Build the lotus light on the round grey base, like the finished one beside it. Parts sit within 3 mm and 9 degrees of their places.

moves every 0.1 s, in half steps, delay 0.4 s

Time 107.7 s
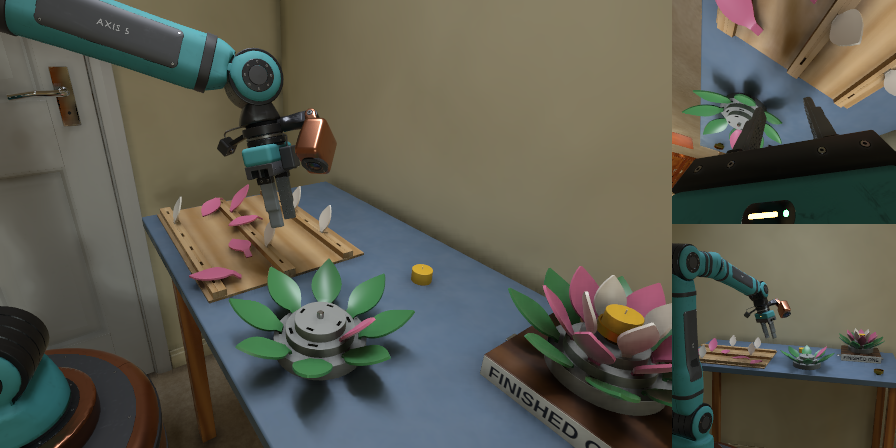C526 R475574413518596480511518598054

R413504655513450521500
R418504649513456519500
R424502641511464515500
R438502614509472511500
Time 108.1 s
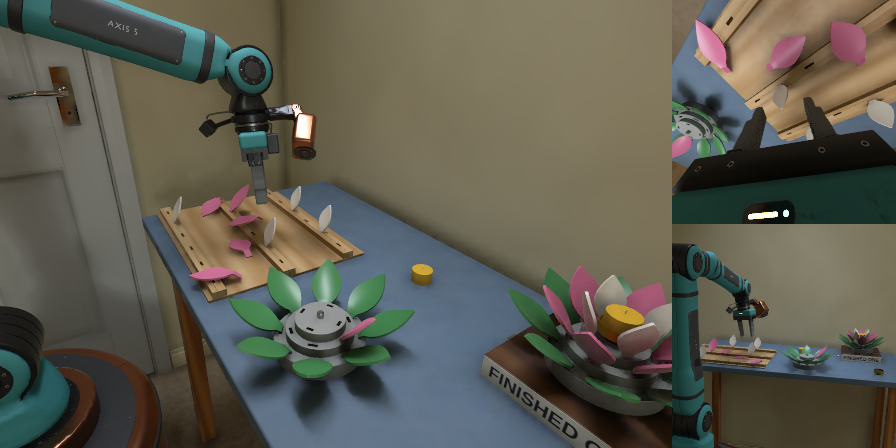C526 R460575440508599489474513596054

R452502585505482508500
R471502548504490504500
hold
R496498506
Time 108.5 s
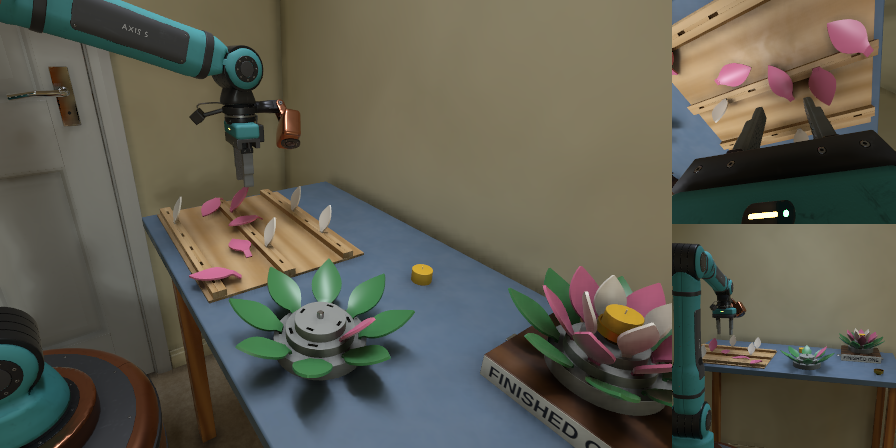C526 R447576465500600496450504586054

hold
hold
hold
hold
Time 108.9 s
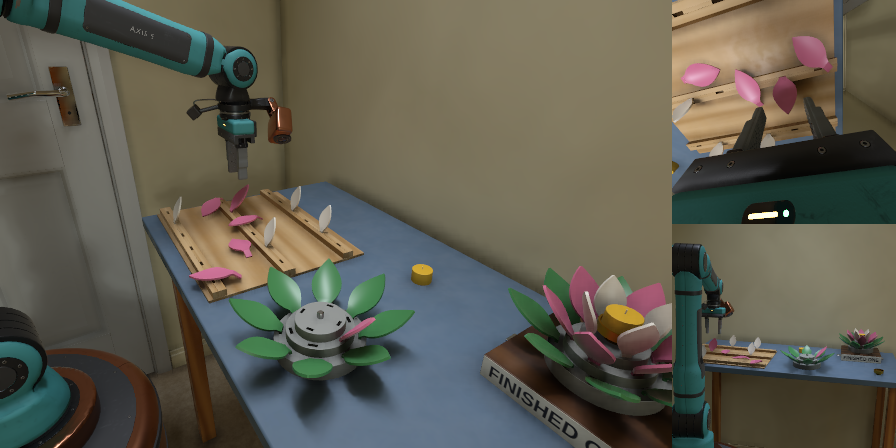C526 R442576474498600497444501583054

R500500498
hold
hold
R500498498
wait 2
